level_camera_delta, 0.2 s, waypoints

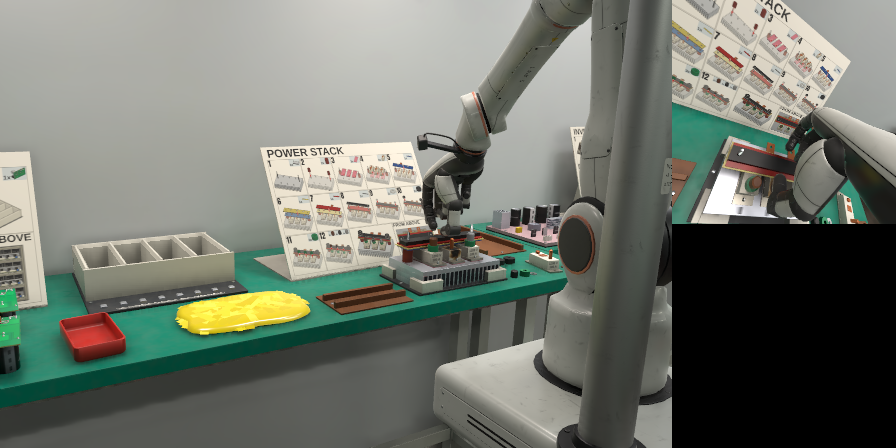R 228 303 1243, 1 100 -3, -21 3 98, 29, tips 23 32 155, 23 102 157, 9 62 105, -14 57 93, -30 55 84. Base. Camera 398, 0 22 97, 100 -2 0

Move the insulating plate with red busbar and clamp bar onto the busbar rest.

R500512500500500500501t500500501i500500500m500500500r500500500l500500500 B500500500
